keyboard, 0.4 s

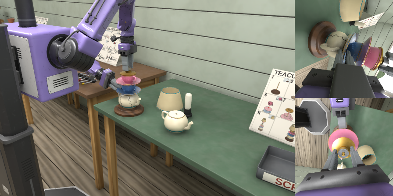R -96 352 1207, 0 100 0, 42 0 91, 40. L -141 478 1232, 78 40 -48, 34 -92 -21, 14. Base. Camera 594, 0 40 92, 100 0 0

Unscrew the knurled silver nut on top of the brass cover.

R> q3 x25
